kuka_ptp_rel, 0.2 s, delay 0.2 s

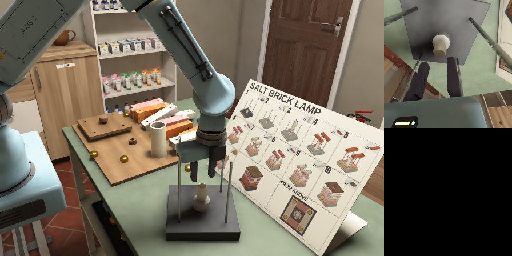R joints 35 40 3 106 -14 39 61, 481 -273 130, 0 0 -100, 98 -19 -1, 34. Torso joints 574. Base. Camera 119 -720 544, 51 73 -46, 83 -56 2

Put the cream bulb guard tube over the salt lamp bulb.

PTP_REL {A1 -0.10, A2 -2.62, A3 -0.15, A4 -1.20, A5 -0.78, A6 4.51, A7 -1.73}
